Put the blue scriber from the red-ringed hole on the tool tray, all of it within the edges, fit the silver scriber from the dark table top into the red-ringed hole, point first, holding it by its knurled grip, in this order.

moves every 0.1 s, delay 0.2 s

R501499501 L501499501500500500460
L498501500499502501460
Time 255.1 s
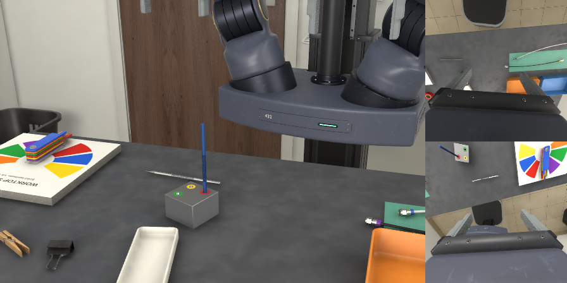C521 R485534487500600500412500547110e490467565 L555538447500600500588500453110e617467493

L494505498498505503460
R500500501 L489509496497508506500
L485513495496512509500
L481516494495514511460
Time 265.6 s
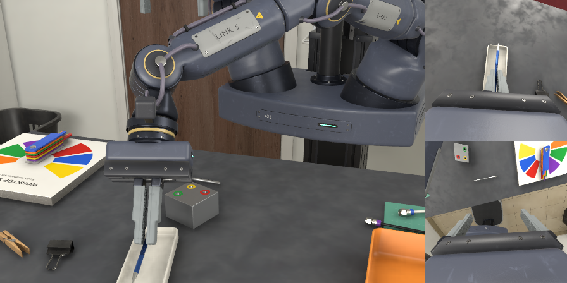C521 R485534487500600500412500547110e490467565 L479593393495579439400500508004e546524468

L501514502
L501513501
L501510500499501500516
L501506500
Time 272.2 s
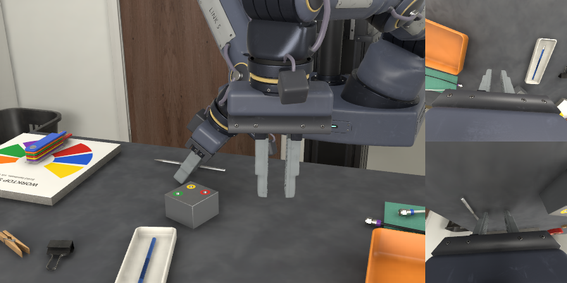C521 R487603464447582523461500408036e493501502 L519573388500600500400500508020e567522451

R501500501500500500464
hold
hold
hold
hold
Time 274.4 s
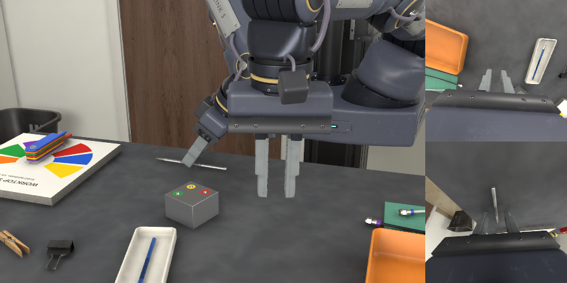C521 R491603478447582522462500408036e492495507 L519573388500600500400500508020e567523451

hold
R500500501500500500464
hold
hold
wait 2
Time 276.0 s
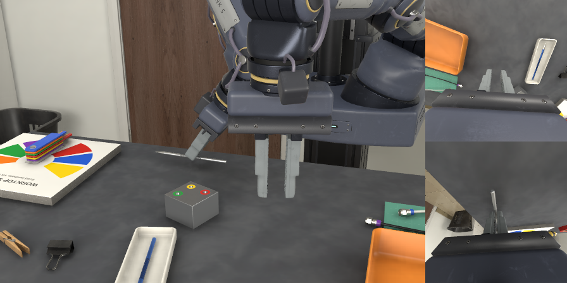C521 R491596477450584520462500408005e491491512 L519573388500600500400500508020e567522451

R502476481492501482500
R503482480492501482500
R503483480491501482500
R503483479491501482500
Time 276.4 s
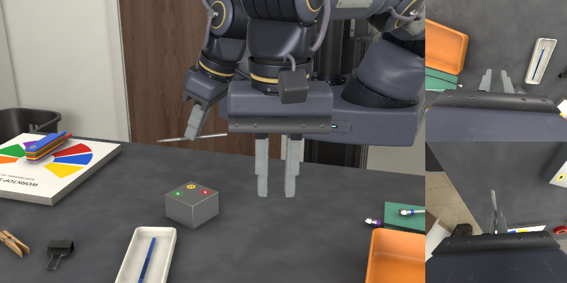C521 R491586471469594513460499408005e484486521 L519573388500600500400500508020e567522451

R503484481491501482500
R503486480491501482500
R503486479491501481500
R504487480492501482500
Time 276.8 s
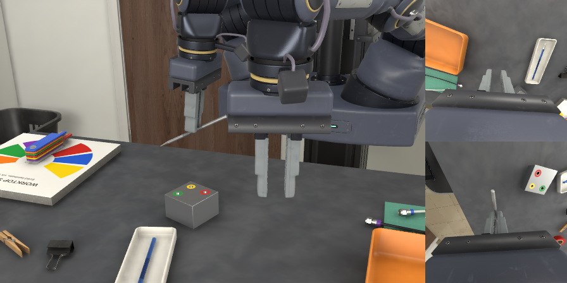C521 R492579461497600499458498409005e474486530 L519573388500600500400500508020e567522450

R504488480491501482500
R504489480491501481500
R504489480491501481500
R504490480492501482500
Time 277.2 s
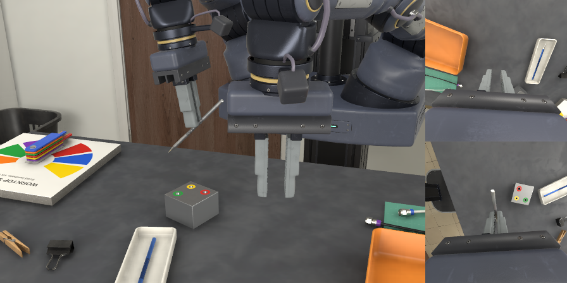C521 R494574452523596487457498410005e467491533 L519573388500600500400500508020e567522451

R504491480491501482500
R504493480491501481500
R504493480491501481500
R504493479491501481500
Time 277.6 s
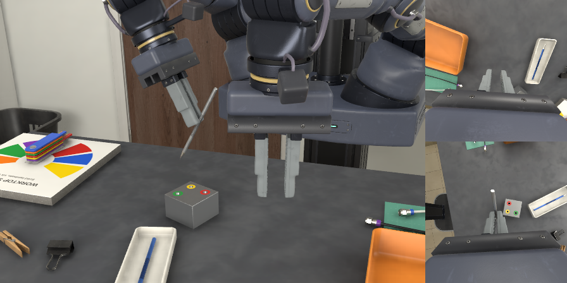C521 R495571445543587476455498411005e461497533 L519573388500600500400500508020e567522451

R505495480492501482500
R505498481492501483500
R504503484493501485500
R503509488494501489500
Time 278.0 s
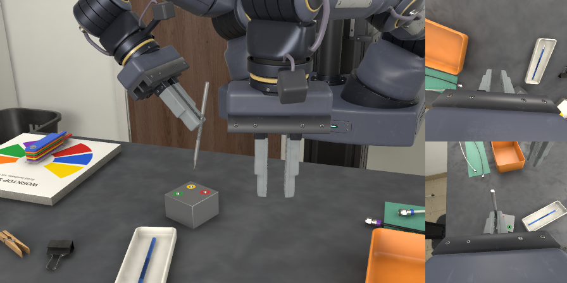C521 R496569436564569466454500411005e453509532 L519573388500600500400500508020e567522451

R502513493497501494500
R502509497498500497500
R501503500
R501500501500500500500
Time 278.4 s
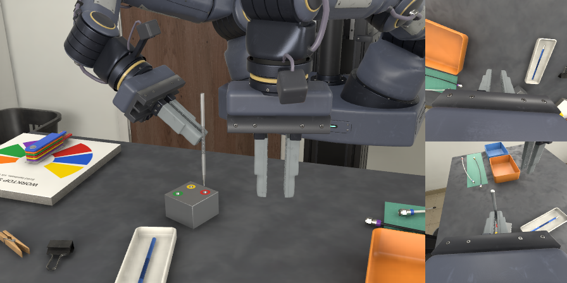C521 R497573431572557461453500412005e449520530 L519573388500600500400500508020e567522451

hold
R501499501
hold
R501501501
R501504501
R501508501
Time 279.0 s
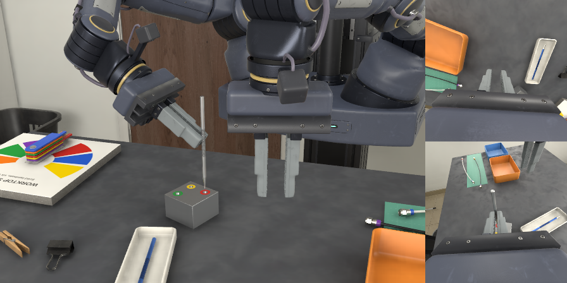C521 R497573431572557461453500412005e448521530 L519573388500600500400500508020e567522451

R501511501
R501513501
R501513500
R501512500
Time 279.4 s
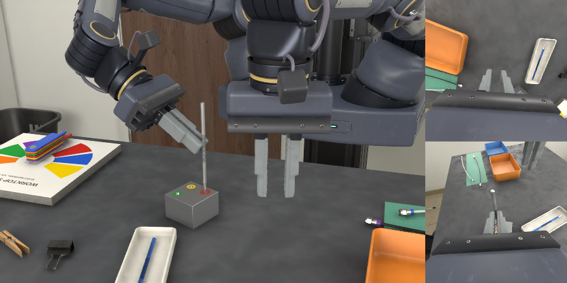C521 R497577431572557461453500412005e448524530 L519573388500600500400500508020e567522451

R501511501
R501510501
R501508501
R501504501
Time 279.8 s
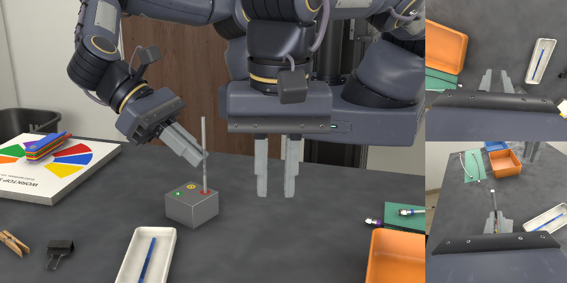C521 R497583431572557461453500412005e447527529 L519573388500600500400500508020e567522451

hold
hold
R501501501500500501531
Re499505499
hold
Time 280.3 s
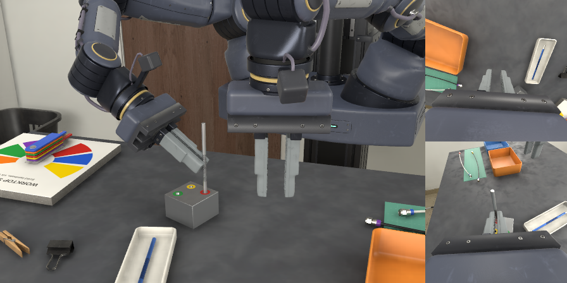C521 R497584431573557461453500412005e447527529 L519573388500600500400500508020e567522451

hold
hold
hold
hold
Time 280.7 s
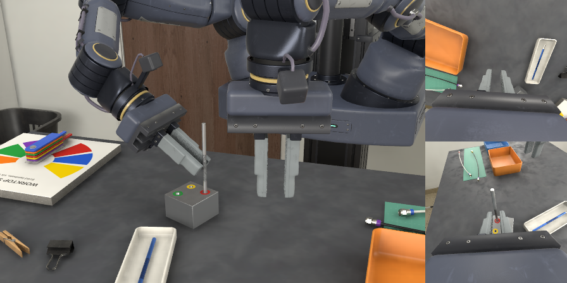C521 R497584431572557461453500412023e447528529 L519573388500600500400500508020e567522450

hold
R497497502
R491493505
R483486510
R475480515
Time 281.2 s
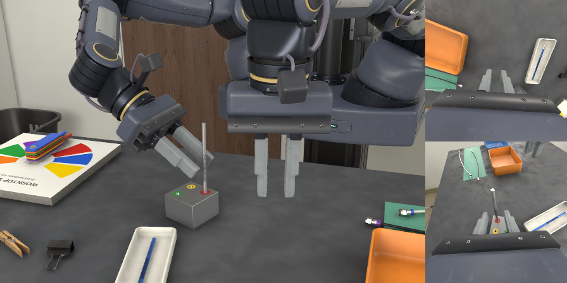C521 R496584432572557461453500412036e447528530 L519573388500600500400500508020e567522450

R470476517
R469476517
R474479515
R482484511
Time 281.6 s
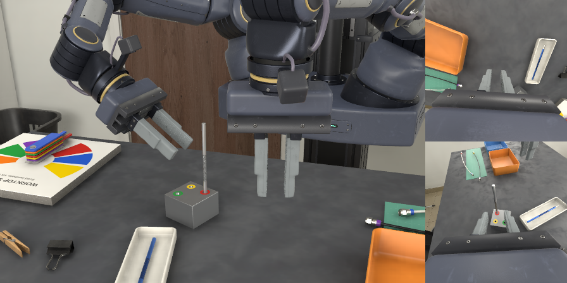C521 R487577436572557461452499412036e445524536 L519573388500600500400500508020e567522450

R489490507
R496496503
R500499501
hold
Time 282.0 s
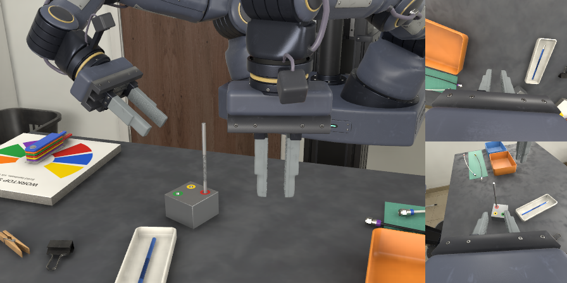C521 R478570441572557461453499412036e444521541 L519573388500600500400500508020e567522450

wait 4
R502499501
hold
hold
hold
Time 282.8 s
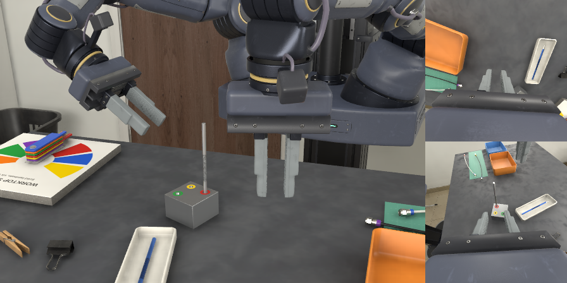C521 R478571441572557461453500412036e444521541 L519573388500600500400500508020e567522450

hold
hold
hold
hold
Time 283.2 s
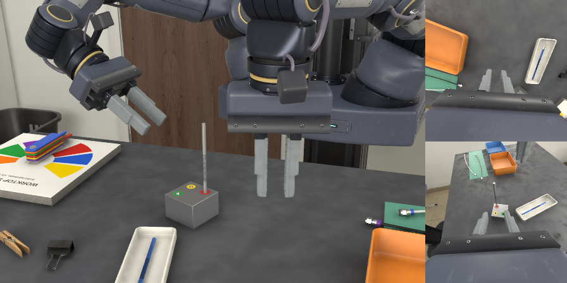C521 R479570441572557461453500412036e444521541 L519573388500600500400500508020e567522450

hold
hold
hold
hold
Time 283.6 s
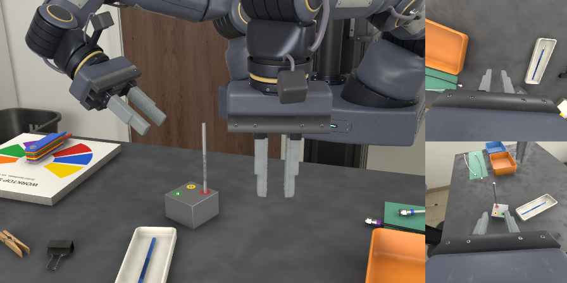C521 R479570441572557461453500412036e444521541 L519573388500600500400500508020e567522450

done
